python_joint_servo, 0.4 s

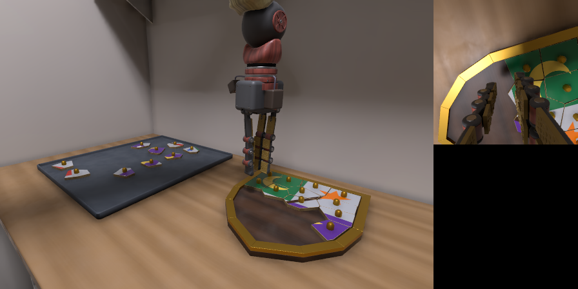R joints 33 37 32 71 -1 39 87, 586 -360 80, 0 -1 -100, 87 -49 1, 24. Torso joints 339. Base. Camera 127 -460 265, 88 37 -29, 39 -92 1
arm.servo_j([0.574, 0.647, 0.555, 1.243, -0.009, 0.686, 1.519])
arm.gripper.move(0.024)
torso.move(0.339)
base.move(0.000, 0.000, 0.000)

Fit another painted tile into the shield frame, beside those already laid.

arm.servo_j([0.397, 0.551, 0.609, 1.359, 0.007, 0.622, 1.538])
